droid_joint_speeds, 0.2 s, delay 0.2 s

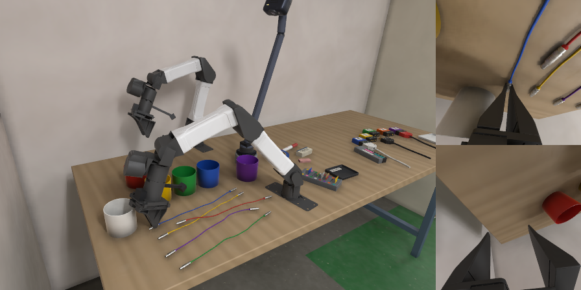R joints -7 -15 119 48 82 9, 339 -303 123, 47 8 -88, 19 96 19, 75. L joints 18 44 69 46 99 22, 541 156 14, 39 4 -92, -10 99 1, 8. Camera 843 819 583, -59 -71 -39, -78 63 2

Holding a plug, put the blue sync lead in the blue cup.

[0.00, 0.00, 0.00, 0.00, 0.00, 0.00, 0.00, 0.13, -0.91, 0.67, -0.19, 0.09, -0.09, 1.00]
